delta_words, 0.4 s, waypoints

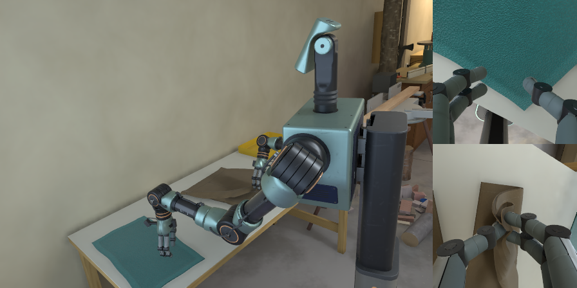R 127 790 1432, -28 82 -50, -40 -57 -72, 0, tips 0 -7 142, 12 7 145, -12 6 144. L -261 789 1008, 0 100 0, 22 0 98, 43, tips 0 31 145, 12 -29 146, -12 -29 146. Base. Camera 876, -4 35 94, 99 10 0

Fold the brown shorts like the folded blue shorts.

R left 3 near 27 ccw 2t500525484i500479489m500482491 L right 0 open 1t500500500i500499500m500499500 B522492481
